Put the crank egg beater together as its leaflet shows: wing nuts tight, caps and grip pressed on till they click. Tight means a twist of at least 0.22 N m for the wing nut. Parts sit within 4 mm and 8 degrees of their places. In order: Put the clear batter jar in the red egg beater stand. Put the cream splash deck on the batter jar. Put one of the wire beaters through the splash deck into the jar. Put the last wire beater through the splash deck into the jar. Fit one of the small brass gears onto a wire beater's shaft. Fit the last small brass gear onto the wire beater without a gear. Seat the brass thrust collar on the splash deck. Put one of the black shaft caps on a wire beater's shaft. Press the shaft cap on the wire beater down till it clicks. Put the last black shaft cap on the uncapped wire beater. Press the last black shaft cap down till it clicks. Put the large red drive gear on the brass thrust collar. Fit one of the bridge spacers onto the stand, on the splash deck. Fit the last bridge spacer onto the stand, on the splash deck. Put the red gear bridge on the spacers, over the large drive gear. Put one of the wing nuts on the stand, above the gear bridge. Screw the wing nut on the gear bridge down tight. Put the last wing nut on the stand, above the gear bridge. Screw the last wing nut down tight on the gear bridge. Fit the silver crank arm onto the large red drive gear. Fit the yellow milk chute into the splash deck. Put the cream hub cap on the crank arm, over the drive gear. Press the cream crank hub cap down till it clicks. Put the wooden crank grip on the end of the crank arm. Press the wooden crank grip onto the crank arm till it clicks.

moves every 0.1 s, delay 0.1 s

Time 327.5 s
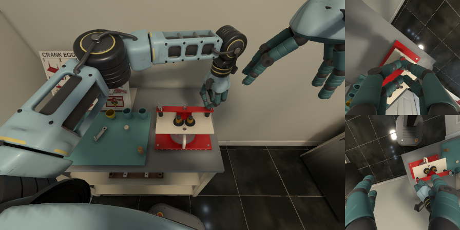C551 R554540305500600500405500530111t519434631i519566631m481566631r481434631e593497240 L537594341501600499568499426000t519504631i519493632m481496631r481507632e464538317

L499499499500417500500t500495498i500509496m500507497r500491496
L499499499499417500500t500498499i500505497m500504498r500495497e503493498
L499499499499416500500m500504498
L499500499499416500500t500498499m500504498
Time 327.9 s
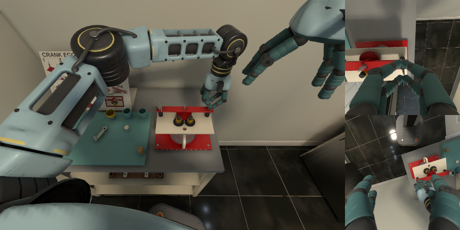C552 R554540305500600500405500530111t519434631i519566631m481566631r481434631e593497240 L537594341501600500600499507000t519505631i519492631m481496631r481508631e464536316

L499501499499417500500i500505498r500495498
L498503499499417500500i500505498m500504498r500495498
L499505499499417500500t500498499
L499508499499425500500e504496498
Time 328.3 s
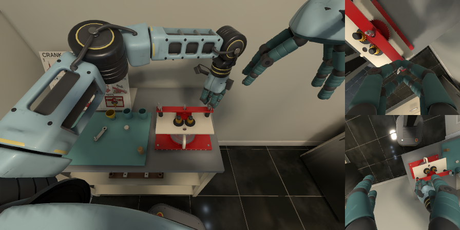C552 R554541305500600500405500530111t519434631i519566631m481566631r481434631e593497240 L537595341501600500557499582000t519505631i519492631m481496631r481508631e464534316

L499511499500466500500m500503498e504500499
L499511499500514500500
L499508499501552500500
L499505499501570500500i500504498
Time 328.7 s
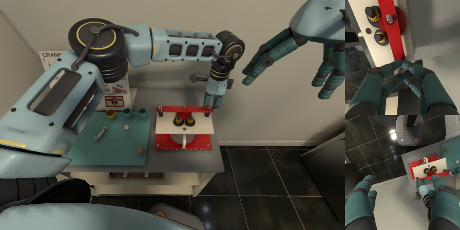C551 R554540305500600500405500530111t519434631i519566631m481566631r481434631e593497240 L537598341501600500529500596000t519505631i519492631m481495631r481508631e464533315

L499502499501577500500t500498499r500496498
L499501499501579500500t500497498i500507496m500506497r500493496
L499501499501580500500t500492496i500514493m500512494r500487493
L499500499501580500500t500490495i500517492m500515492r500483492
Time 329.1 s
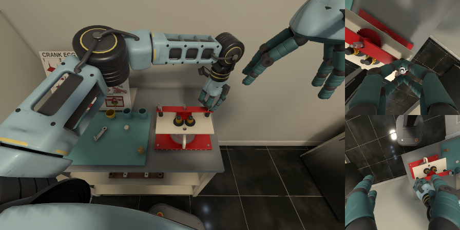C551 R554540305500600500405500530111t519434631i519566631m481566631r481434631e593497240 L537598341501600500589499545000t519505630i519492631m481496630r481508631e464536316

L499500499501580500500m500515492
L499500500501581500500
L498500500501581499500
L498500500501577499500t500490496i500517492m500515493e500505502
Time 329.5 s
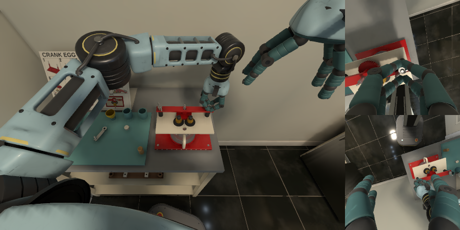C551 R554540305500600500405500530111t519434631i519566631m481566631r481434631e593497240 L537598341501600500592499461000t519504630i519493631m481496630r481507631e464538317

L499500500500556500500m500516493r500483492
L499500500500533500500
hold
Lt499490495m500515492
